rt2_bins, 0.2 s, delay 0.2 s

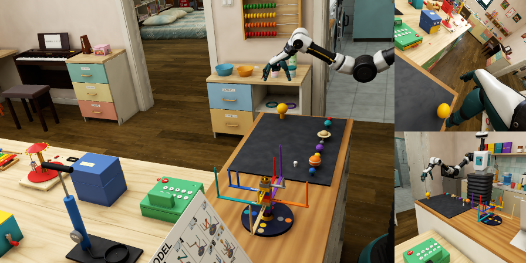R 657 -339 243, 0 1 -100, 98 -18 0, 96, tips 15 -12 123, 23 105 125, 6 106 126, -10 40 66, -22 39 60. Base. Camera 595 1381 894, 25 -85 -46, -97 -21 -13

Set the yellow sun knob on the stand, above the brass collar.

0 128 128 128 128 128 128 0 128 128 128 128 128 128 128 128 128 128 128 128 128 128 128 128 127 127
